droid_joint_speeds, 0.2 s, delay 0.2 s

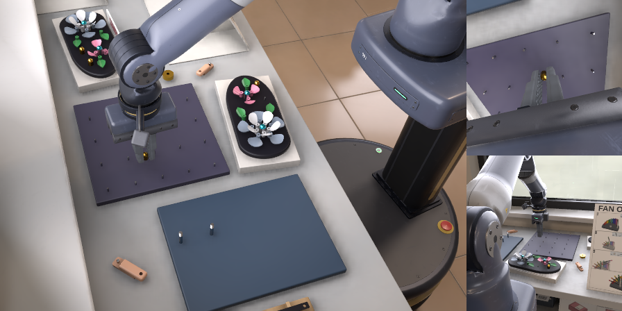R joints 2 69 52 0 59 93, 663 -23 47, 0 0 -100, 100 -8 0, 10. Torso joints 540. Base. Camera 863 580 815, -35 -53 -77, -88 47 7

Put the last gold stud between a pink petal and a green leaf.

[0.06, -0.45, 0.85, 0.00, -0.40, -0.06, 1.00, 0.000, 0.000, 0.000, 0.00]
